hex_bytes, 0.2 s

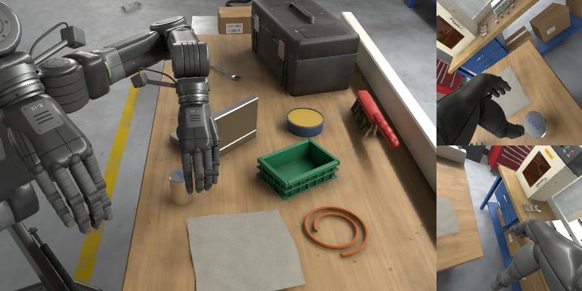R -189 404 457, 0 100 0, 73 0 -68, 96, tips 15 -12 123, 21 106 124, 4 106 125, -13 107 122, -28 104 102. L -56 576 714, 0 100 0, -14 0 99, 75, tips 15 -2 125, 21 -92 126, 4 -92 125, -12 -92 122, -27 -92 108. Camera 1503, 0 58 81, 100 0 0

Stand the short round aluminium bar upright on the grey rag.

8017FB7FE8008008000008008008008008008008008008008008008008008008008608B38018057FC844357800800800800800800800800800800800800800800800
